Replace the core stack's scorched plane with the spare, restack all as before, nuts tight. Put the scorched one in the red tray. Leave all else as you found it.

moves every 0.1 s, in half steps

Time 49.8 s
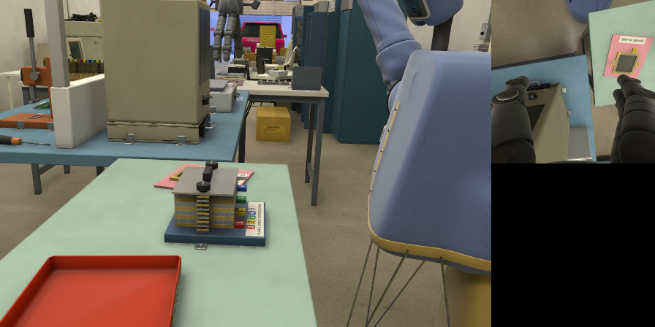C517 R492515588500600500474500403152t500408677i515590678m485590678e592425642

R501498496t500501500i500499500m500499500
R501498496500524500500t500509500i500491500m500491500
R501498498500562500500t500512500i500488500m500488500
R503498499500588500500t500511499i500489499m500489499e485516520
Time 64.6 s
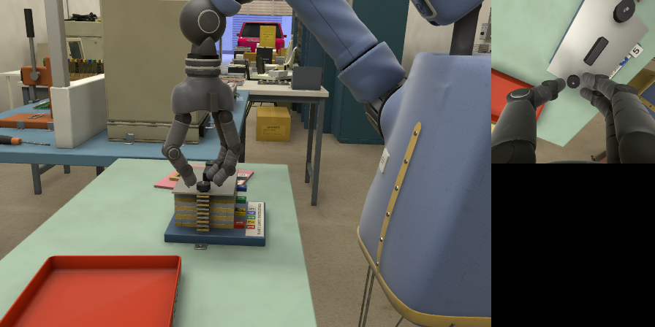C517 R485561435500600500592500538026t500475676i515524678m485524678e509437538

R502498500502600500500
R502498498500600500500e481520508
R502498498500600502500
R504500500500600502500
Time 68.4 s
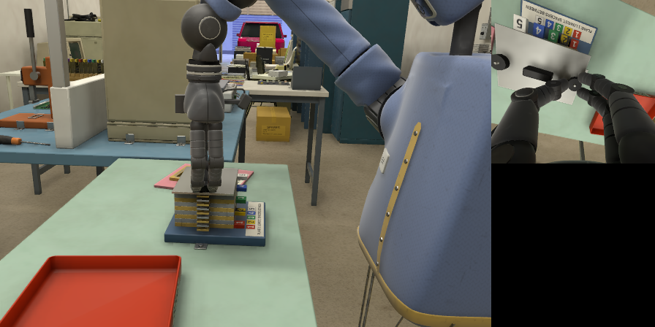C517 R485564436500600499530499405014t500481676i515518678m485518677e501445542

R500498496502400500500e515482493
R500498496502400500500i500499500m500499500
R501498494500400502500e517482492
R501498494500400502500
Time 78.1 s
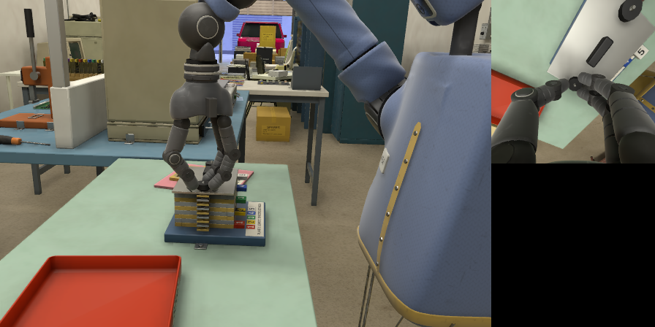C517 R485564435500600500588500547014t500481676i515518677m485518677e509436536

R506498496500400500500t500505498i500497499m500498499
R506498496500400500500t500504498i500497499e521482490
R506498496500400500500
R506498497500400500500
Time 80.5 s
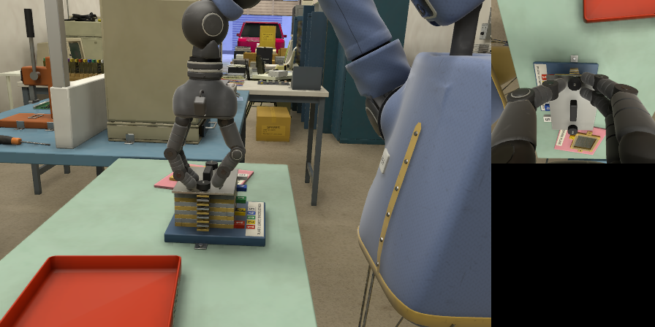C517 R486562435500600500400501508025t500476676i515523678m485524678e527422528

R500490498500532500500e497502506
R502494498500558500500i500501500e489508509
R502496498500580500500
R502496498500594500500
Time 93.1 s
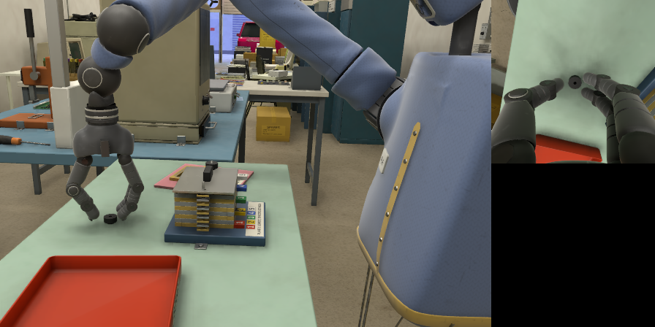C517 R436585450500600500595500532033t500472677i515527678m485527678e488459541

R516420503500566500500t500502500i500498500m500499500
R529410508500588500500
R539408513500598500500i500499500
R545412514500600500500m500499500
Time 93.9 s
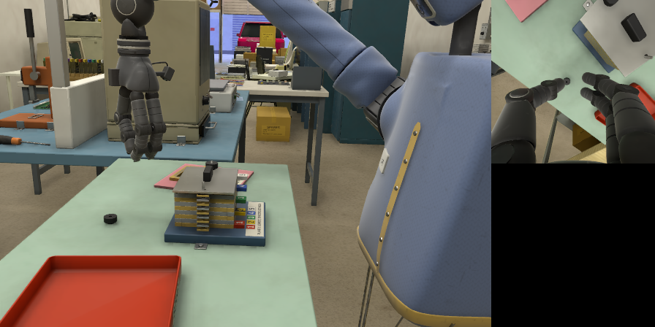C517 R452554456499600499558500419029t500473677i515525678m485525678e498453556

R572484524500582498500e525494540
R574492524500578498500e524498542
R574494524500578498500e533486539
R574496524500578498500e539480537
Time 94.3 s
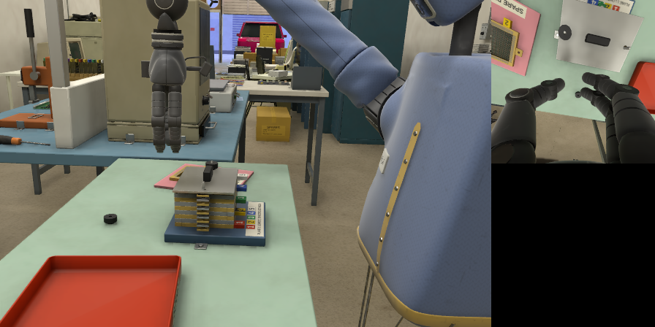C517 R467552461499600500504500400029t500473677i515525678m485525678e504451565

R576496524500578498500e533490539
R574500524500580498500e518508545
R570506524500582498500e512516543
R556520517500580498500e519502531
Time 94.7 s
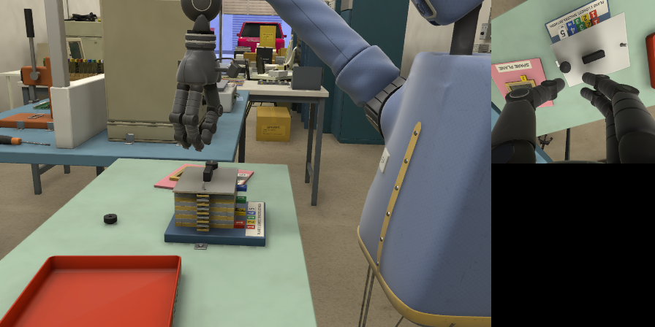C517 R482552467499600500449499414029t500473677i515525678m485525678e510450573

R537538511500576498500e513498515
R518542502500556498500e497508506
R506534499
R502520498500506500500
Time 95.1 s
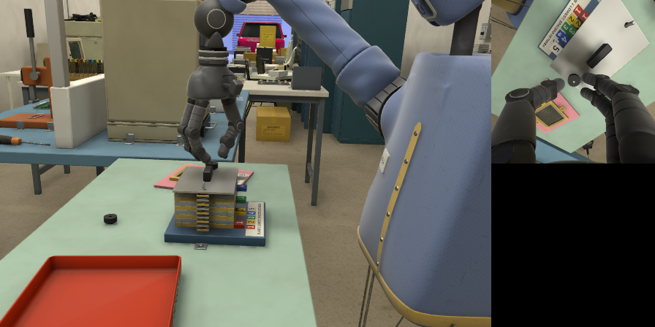C517 R487560469500600500420500440029t500473677i515525678m485525678e511451574

R502508498
R504502498
hold
hold
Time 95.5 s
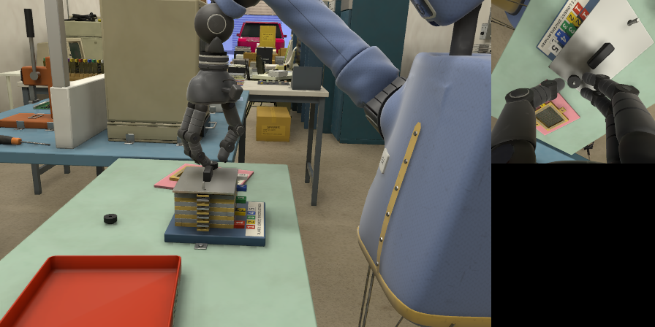C517 R487562469500600500420500441029t500473677i515525678m485525678e510452574

Rt500501500i500499500m500499500
R504508498t500502499i500498499m500498499
R506516499498500498500t500509497i500493498m500493498
R506514499t500504500i500495500m500495500
Rt500502501
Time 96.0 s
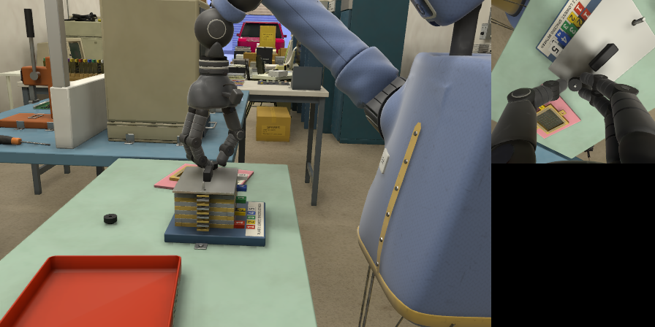C517 R488564469501600499420500440019t500479675i515520677m485521677e509454575

Rt500501502i500502501m500503501
Rt500501500i500500501m500500501
Rt500510496i500491497m500491497
Rt500521490i500482493m500482493
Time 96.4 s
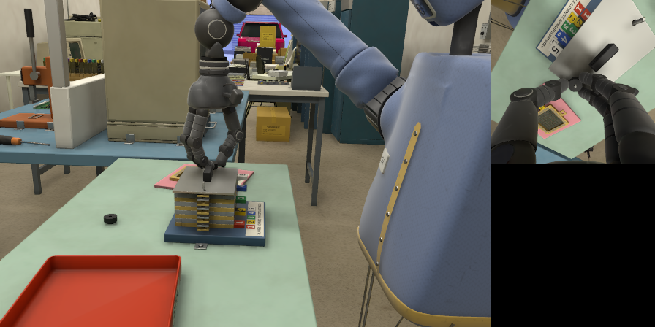C517 R488564469500600499420500440015t500481675i515519678m485520678e509454575

Rt500526486i500478490m500477490
R502498498502496500500t500525487i500480491
R502496498502478500500t500525488i500479492m500478492
R500496498500456500500t500525488e504496502
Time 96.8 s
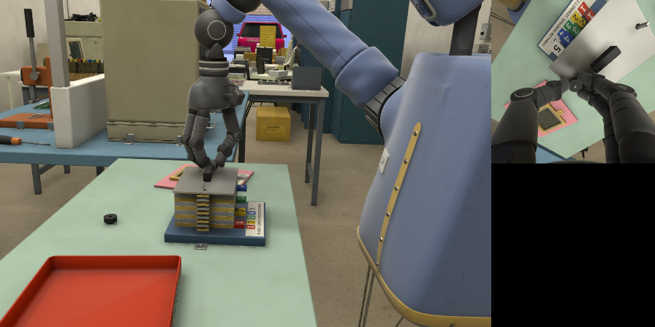C517 R488564469501600500423500436013t500483675i515517677m485518677e508453574

R500496500500430500500i500480492
R500496500500410500500t500521491i500484494m500483494e508494503
R500498498500402502500t500520491i500485494
R500498498500400502500e508492497
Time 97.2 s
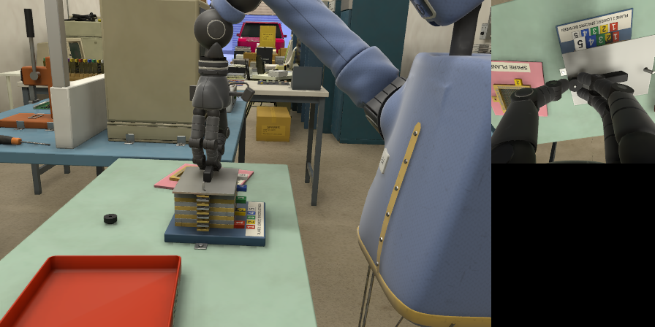C517 R487564469500600499480499402013t500482675i515517677m485518678e510452575

R500498498502400500500t500516493i500488495m500487495
R500498496502400500500t500518492i500487495m500485494e505490494
R500498496502400500500t500521491i500484494m500483493
R500498496500400502500e506492496
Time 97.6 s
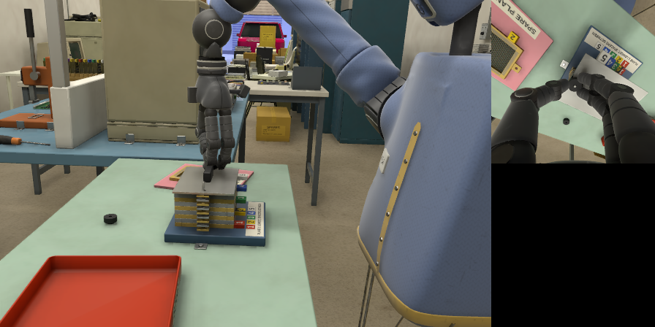C517 R487564469501600499549499413013t500482675i515517677m485517677e511450574

R500498496500400502500t500520491i500485494m500484494
R501498494500400502500i500486494m500485494e508490495
R501498494502400500500
R501496494502400500500e507490493
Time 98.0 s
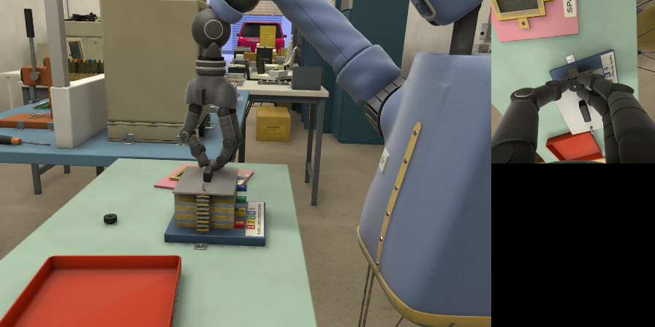C517 R486564469501600500594499467013t500482675i515517677m485518677e513448573

R503498494500400500500t500519492i500487495
R503498494500400502500e508492497
R503496494500400502500
R505496494500402500500e508490497
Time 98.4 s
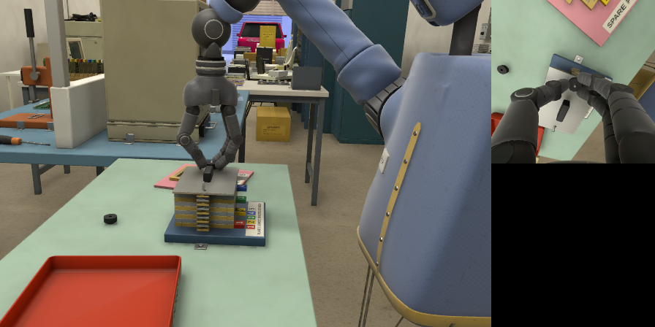C517 R486564468500600500593500538013t500482675i515517677m485518677e514446571

R506498496500402500500
R506498496500400500500e510490497
R506496496500400500500t500518492m500486495
R506496496500400500500i500487495e510492499
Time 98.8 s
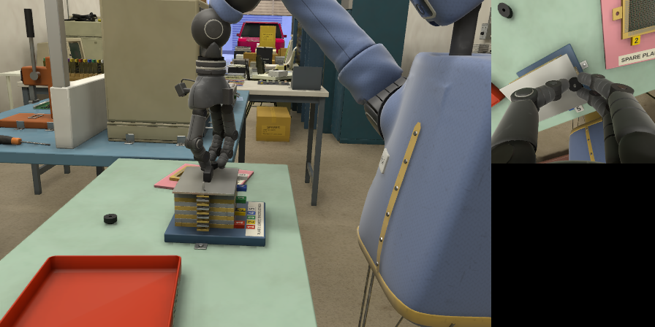C517 R486564468501600500546500589013t500482675i515517677m485518678e516443570

R508498495500400500500
R508496497500402500500e510490499
R506498497500402500500e510490501
R506498497500400500500
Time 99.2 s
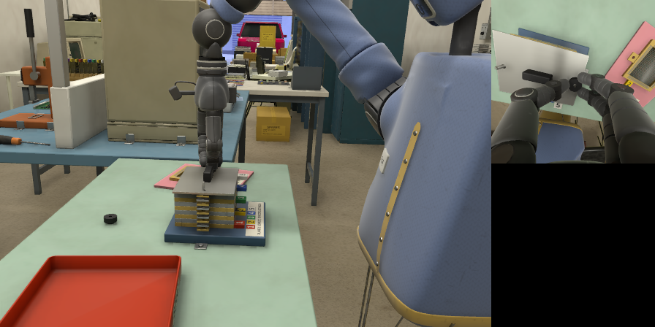C517 R487564467501600500476500597013t500482675i515517677m485518678e518441568

R506496499500400500500e510494501
R506496499500402500500
R506496499500402502500e512492503
R504498502500400500500
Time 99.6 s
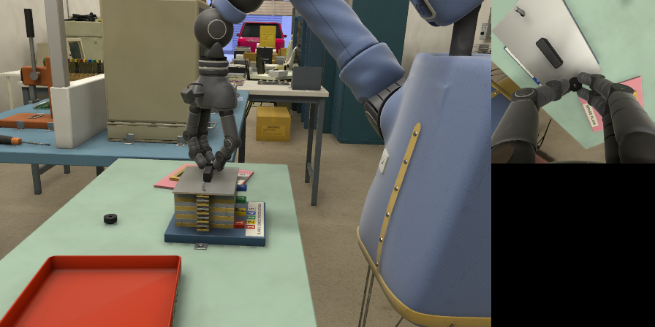C517 R488564468500600500418500557013t500482675i515517677m485518678e520439568

R504496502500408500500t500516492i500488495m500486494e510492503
R504496500500426500500
R504496500500450500500t500509496i500493497m500492497
R502496500500476500500t500501500i500499500m500499500
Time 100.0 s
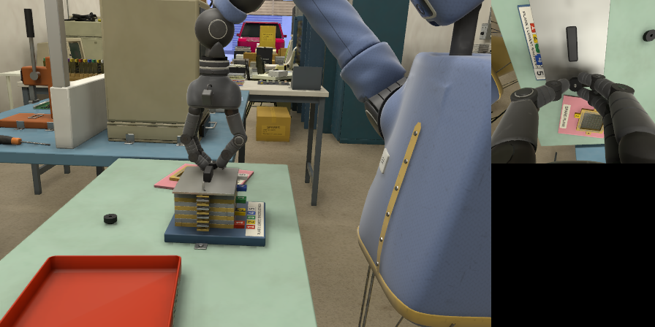C517 R488564468500600500401500514014t500482675i515518677m485519678e522437567

Rt500498500i500501500m500501500
Rt500498500i500502500m500502500
Rt500497500i500503500m500503500
Ri500503500
Rm500502500
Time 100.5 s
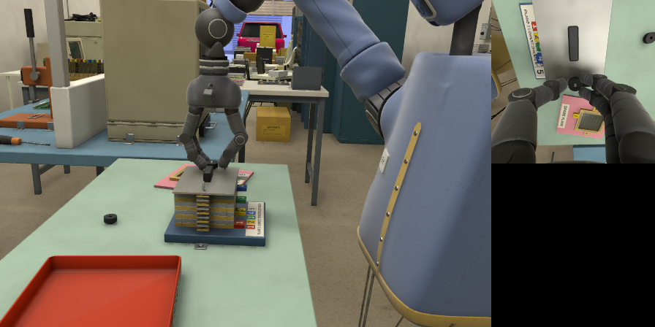C517 R488564468500600500401500513022t500478676i515522678m485522678e522437567

Rt500499500i500502500m500502500
R502494498t500498500
R500488498t500498501
R500486498500510500500t500498501i500501500
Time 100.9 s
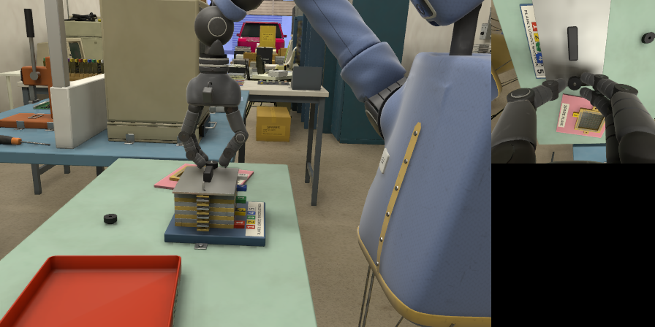C517 R487562468500600500401500514025t500476676i515523678m485524678e523437568

R500490498500532500500e502500504
R502494498500558500500t500499500i500501500e498504504
R502494496500580500500
R502496496500594500500e489512509
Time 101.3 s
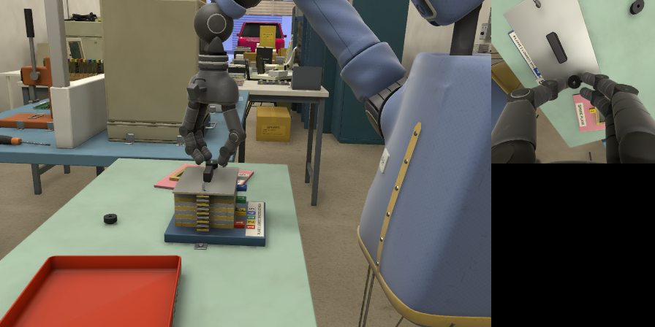C517 R487561468500600499417501556027t500475677i515524678m485524678e522437568

R502496496500600500500
R502498498500600500500e489512507
R502498498500600500500
R502498498500600500500e491512507
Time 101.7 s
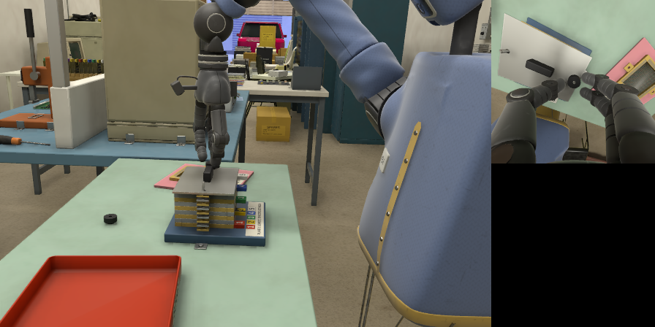C517 R487561468500600499466501594027t500475677i515524678m485524678e520439569

R500498498500600500500
R500498498500600500500e489514507
R502498498500600500500
R502498498500600500500e491512507
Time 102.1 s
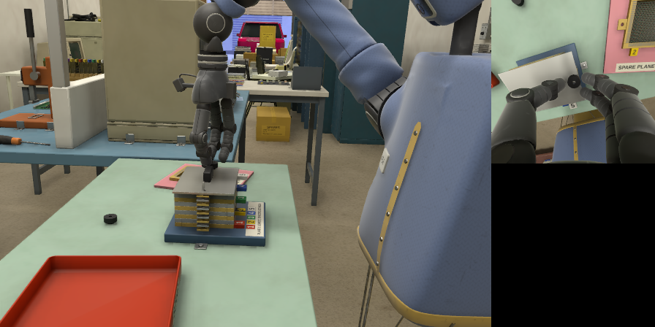C517 R487561468500600499545501589027t500475677i515524678m485524678e518442570

R502498498500600500500
R500498498500600500500e491512507
R500498500500600498500
R502498500500600498500e493512509
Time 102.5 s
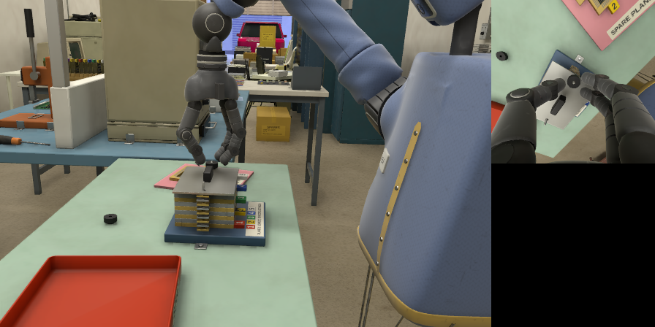C517 R487561468501600499593500537027t500475677i515524678m485524678e516444572

R502498500500600500500
R502498498502600500500
R502498498502600500500e489514507
R502498498500600500500
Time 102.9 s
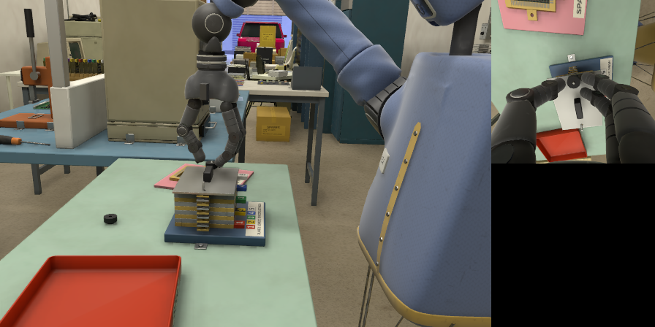C517 R486561468500600500594500466027t500475677i515524678m485524678e514447572

R504498500500600500500e495510508
R504498500500600500500
R504498498500600500500e493510507
R504498498500600500500
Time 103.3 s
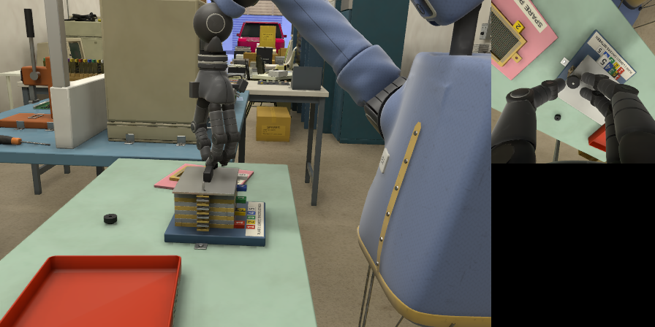C517 R487561468500600499548499412027t500475677i515524678m485524678e513448573

R504498500500600498500e493512507
R502498500500600498500
R502498498500600500500
R504498498500600500500e492512505
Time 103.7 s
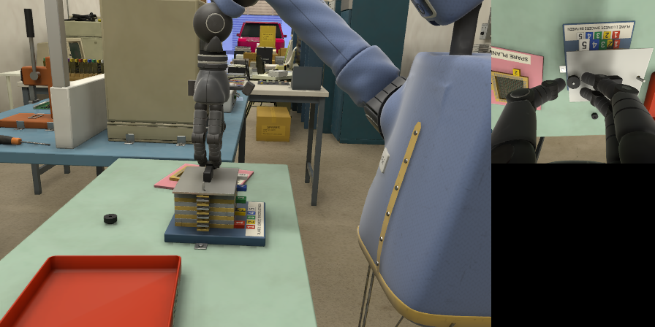C517 R487561469500600499478499403027t500475677i515524678m485524678e511451574

R504498498500598500500
R504498498500586500500
R504498498500570500500e494510504
R502498498500542500500
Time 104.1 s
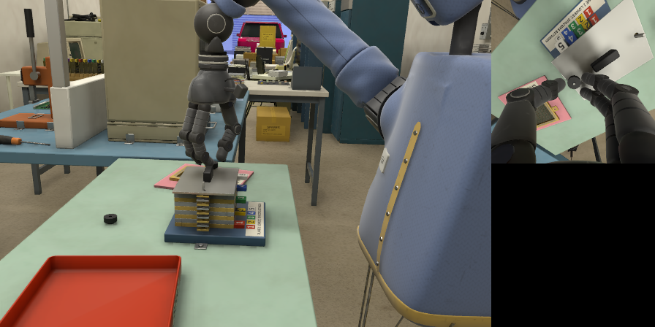C517 R487561469500600499428500430027t500475677i515524678m485524678e509452575

R502496498500516500500
R502498498
hold
Rt500501500i500498500m500499500
R504506498t500503499m500497499
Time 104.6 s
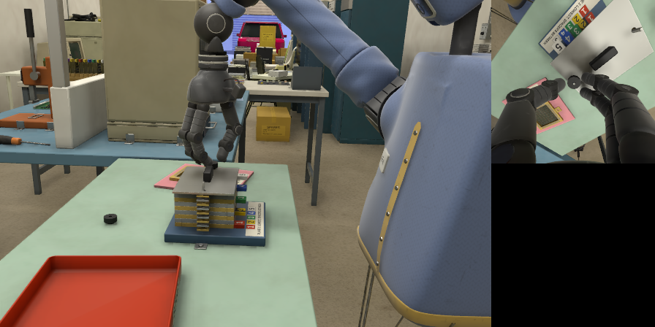C517 R487561469500600499426500432027t500475677i515524678m485524678e509452575

R506514499502500500500t500501500i500499500m500498500
R504512500t500504500i500496500m500495500
R502504498t500504499i500497499m500497499
Rt500509497i500493498m500493498
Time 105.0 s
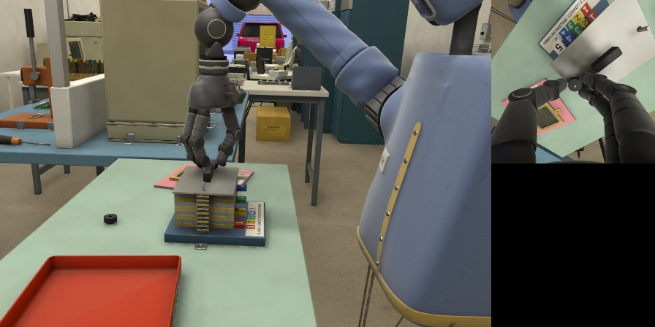C517 R488564469500600500426500432020t500479676i515520678m485521678e508453574

Rt500511496i500491497m500491497
Rt500506498i500495499m500494498
R504498498500498500500
R502498500500482500500t500506497i500496498m500493497
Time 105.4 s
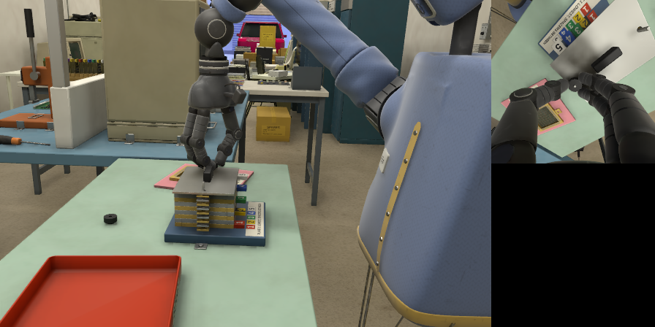C517 R488564469500600500427500432016t500481675i515519677m485520678e508453574

R502498500500458500500t500507497i500495498e506498503
R502498500500432500500
R500496498500412500500t500506498m500494498e508494501
R500498498500402500500t500507497i500494498m500492497
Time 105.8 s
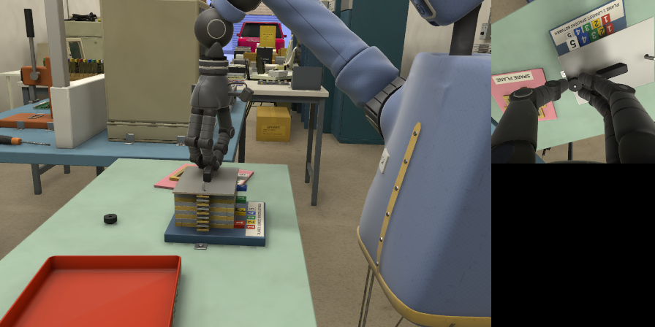C517 R487564469501600499463500407016t500481675i515518677m485520677e510452575

R500498498502400500500t500509497i500493498m500491497e506492497
R500498498502400500500t500511496i500492497m500490497
R500496496500400500500e508490497
R500498496500398500500t500513495i500491497m500489497
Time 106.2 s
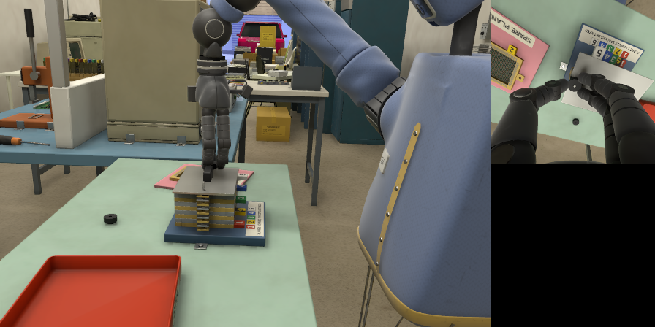C517 R487564469501600500533499406015t500481675i515517677m485518677e511450574

R502498496500398500500e506492496
R502498496500400500500i500491497
R501498494500400502500e508490495
R501498494500400502500
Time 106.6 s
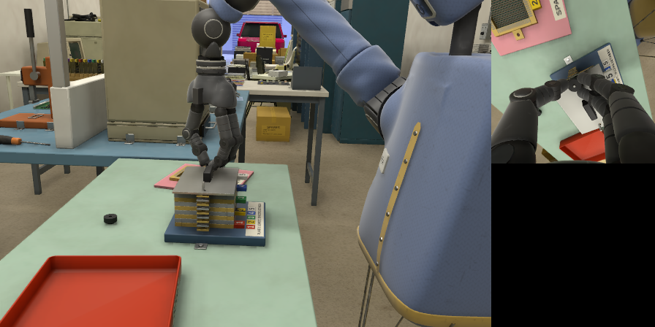C517 R486564469501600500587499452014t500481675i515517677m485518677e512448573

R503498494500400500500e507490493
R503498494500400500500
R503498494500400500500
R503498494500400500500e506492496
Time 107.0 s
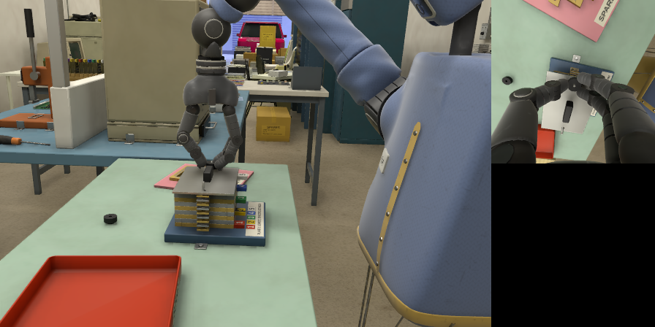C517 R486564468500600500598500521014t500481675i515516677m485518677e514446572

R505498494500398500500
R505498494500398500500e510490495
R506498496500400500500
R508498495500400500500e510492497
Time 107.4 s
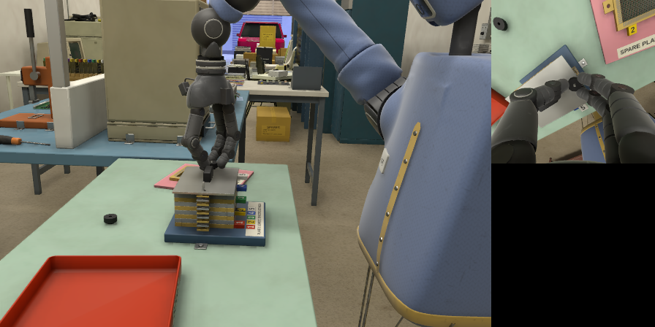C517 R486564468501600500559500581013t500481675i515517677m485517677e516444570

R508498495500400500500t500512495i500492497m500492497e508490499
R508498497500400500500e508490499
R508498497500400500500e508492499
R508498497500400500500e510494499
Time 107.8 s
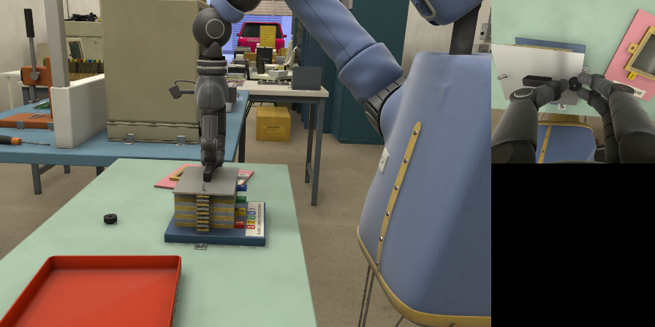C517 R487564468501600500490500600014t500481675i515517677m485517677e518441569

R508498499500400500500e510494501
R506498499500400500500e510494501
R506498499500400500500
R506498499500400500500t500512496i500490497m500490497e508494501
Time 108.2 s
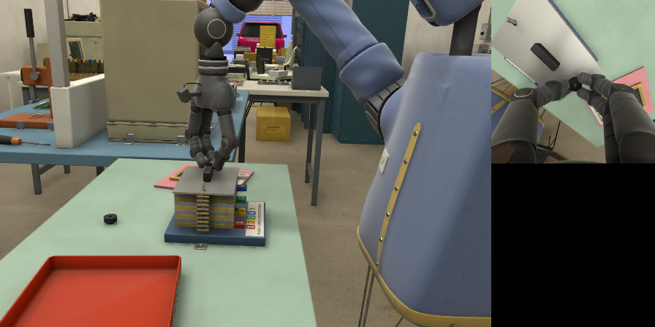C517 R487564468500600500427500568013t500482675i515518677m485518677e520439568

R504498502500404500500
R504498502500420500500e508494501
R504498500500442500500t500507497i500493498m500493498
R504498500500470500500t500502499i500498499m500498499
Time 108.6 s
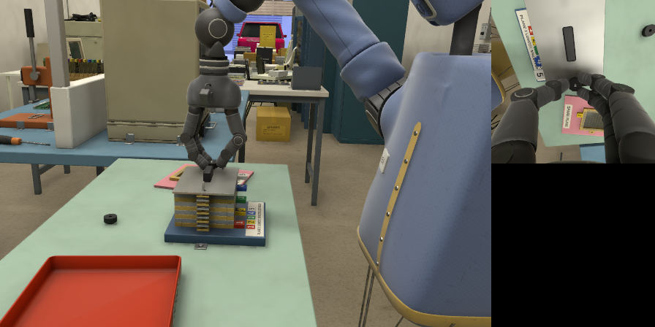C517 R488564468500600500402500517014t500482675i515518677m485518678e522437567

R502498500500490500500t500499500i500501500m500501500
Rt500498500i500502500m500502500
Rt500497500i500503500m500503500
hold
